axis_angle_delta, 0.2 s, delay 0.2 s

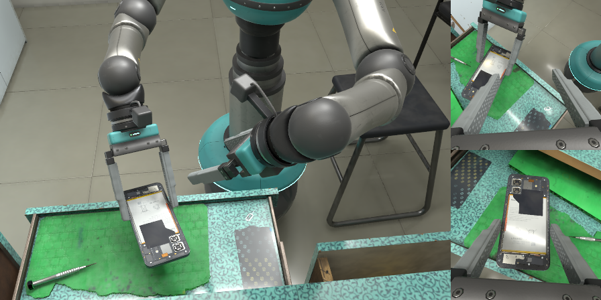R 548 168 785, 39 59 -71, 89 -45 12, 74. L 462 246 888, 2 -69 -72, -100 -3 0, 80. Camera 781 536 1389, -51 -43 -74, -64 77 -1

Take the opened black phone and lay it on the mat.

right position: 0.6 0.8 -2.8; rotation: 0.17 0.25 -0.95 17.1; gripper: 6.6
left rotation: 0.21 -0.53 0.82 0.1
